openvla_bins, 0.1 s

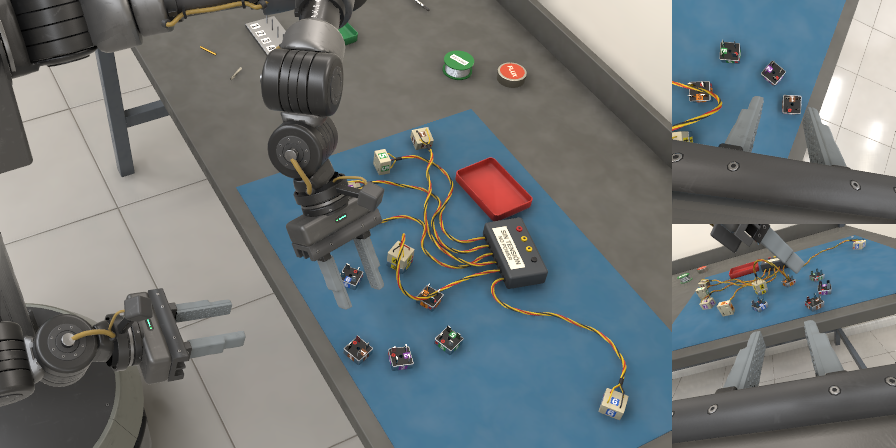R -138 128 1198, 88 -11 45, 39 69 -60, 43. L 30 85 1220, 34 89 30, -79 45 -43, 43. Camera 1061, 4 -67 -75

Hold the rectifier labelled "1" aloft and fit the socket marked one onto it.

128 128 128 128 128 128 99 124 137 128 128 121 120 101
